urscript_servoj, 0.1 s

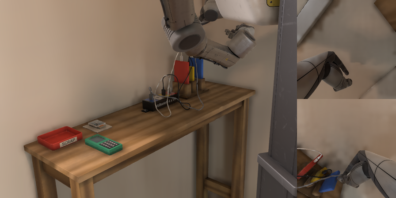R joints 58 26 -62 72 32 -53 29, 810 -71 191, 17 -17 -97, 85 53 6, 0, tips 17 42 134, 18 57 135, 7 48 67, -11 46 60. L joints 52 -6 -65 38 -80 -39 33, 765 -206 252, 96 22 17, -23 97 7, 5, tips 16 -36 134, 17 -66 135, 7 -47 80, -11 -43 71. Torso joints 835. Base. Camera -574 415 449, 93 -18 -31, -21 -98 -4
servoj([1.0087, 0.4479, -1.0789, 1.2630, 0.5578, -0.9297, 0.5002]) # right
rq_move(255) # right
set_thumb([0.017, 0.042, 0.134]) # right
set_index([0.018, 0.057, 0.135]) # right
set_middle([0.007, 0.048, 0.067]) # right
set_ring([-0.011, 0.046, 0.060]) # right
servoj([0.9068, -0.1115, -1.1417, 0.6679, -1.3935, -0.6817, 0.5680]) # left
rq_move(243) # left
set_thumb([0.016, -0.036, 0.134]) # left
set_index([0.017, -0.066, 0.135]) # left
set_middle([0.007, -0.047, 0.080]) # left
set_ring([-0.011, -0.043, 0.071]) # left
set_torso([0.835])
set_base([0.000, 0.000, 0.0000])

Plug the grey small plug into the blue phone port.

servoj([1.0026, 0.4469, -1.0784, 1.2666, 0.5407, -0.9274, 0.5114]) # right
rq_move(254) # right
set_thumb([0.019, 0.058, 0.128]) # right
set_index([0.021, 0.042, 0.129]) # right
set_middle([0.007, 0.048, 0.068]) # right
set_ring([-0.011, 0.047, 0.061]) # right
set_thumb([0.016, -0.035, 0.134]) # left
set_index([0.017, -0.067, 0.136]) # left
